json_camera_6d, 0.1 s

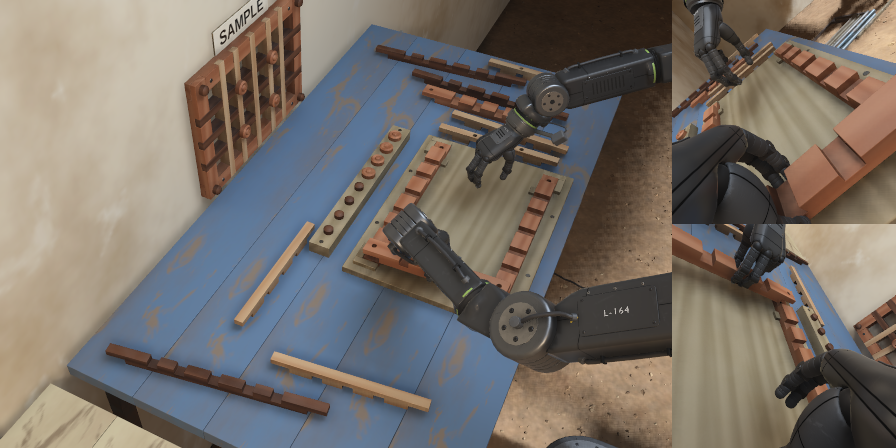R 314 -93 1536, -1 71 71, -95 22 -23, 46, tips 13 10 105, 20 69 106, 5 68 106, -8 34 55, -18 33 50. L 183 83 1403, 5 74 68, -44 62 -65, 30, tips 12 -18 104, 20 -60 105, 5 -61 105, -9 -36 47, -18 -35 43. Base. Camera 1102, 1 -71 -71
{"right": {"position": [0.314, -0.093, 1.536], "rotation": [0.319, 0.672, -0.669, -0.948, 0.215, -0.235], "gripper": 0.046, "thumb": [0.013, 0.010, 0.105], "index": [0.020, 0.069, 0.106], "middle": [0.005, 0.068, 0.106], "ring": [-0.008, 0.034, 0.055], "little": [-0.018, 0.033, 0.050]}, "left": {"position": [0.183, 0.083, 1.403], "rotation": [0.895, 0.270, -0.356, -0.444, 0.622, -0.645], "gripper": 0.030, "thumb": [0.012, -0.018, 0.104], "index": [0.020, -0.060, 0.105], "middle": [0.005, -0.061, 0.105], "ring": [-0.009, -0.036, 0.047], "little": [-0.018, -0.035, 0.043]}, "base": [0.000, 0.000, 0.000]}

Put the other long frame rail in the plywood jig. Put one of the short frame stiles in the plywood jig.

{"right": {"position": [0.314, -0.093, 1.536], "rotation": [0.318, 0.672, -0.669, -0.948, 0.215, -0.235], "gripper": 0.046, "thumb": [0.013, 0.011, 0.105], "index": [0.020, 0.069, 0.106], "middle": [0.005, 0.068, 0.106], "ring": [-0.008, 0.034, 0.055], "little": [-0.018, 0.033, 0.050]}, "left": {"position": [0.183, 0.088, 1.407], "rotation": [0.898, 0.258, -0.357, -0.436, 0.627, -0.646], "gripper": 0.015, "thumb": [0.014, -0.029, 0.102], "index": [0.019, -0.054, 0.104], "middle": [0.005, -0.055, 0.104], "ring": [-0.009, -0.035, 0.047], "little": [-0.018, -0.035, 0.043]}, "base": [0.000, 0.000, 0.000]}
